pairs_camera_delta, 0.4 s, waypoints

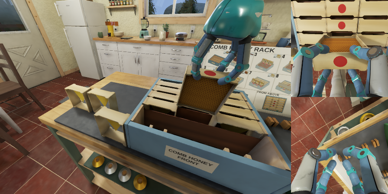R 487 164 17, 3 82 57, 10 -57 82, 22, tips 0 -18 123, 18 0 123, 0 18 123, -18 0 123. L 150 -59 255, -1 75 66, 92 -25 30, 55, tips 0 34 123, 34 0 123, 0 -34 123, -34 0 123. Base. Head 28 34. Camera 358, 0 -83 -56

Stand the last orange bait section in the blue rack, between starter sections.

R: position x=+0 y=+0 z=+0 rotation rx=-0.5 ry=+0.2 rz=-0.3 grip=-1 thumb thumb_x=+0 thumb_y=-1 thumb_z=+0 index index_x=+1 index_y=+0 index_z=+0 middle middle_x=+0 middle_y=+0 middle_z=+0 ring ring_x=+0 ring_y=+0 ring_z=+0 | L: position x=+1 y=+8 z=+3 rotation rx=-0.1 ry=+0.1 rz=-0.2 grip=-15 thumb thumb_x=+0 thumb_y=-3 thumb_z=+0 index index_x=-5 index_y=+0 index_z=-1 middle middle_x=+0 middle_y=+4 middle_z=-1 ring ring_x=+4 ring_y=+0 ring_z=-1 | base forward=+1 left=+0 turn_left=+0.0
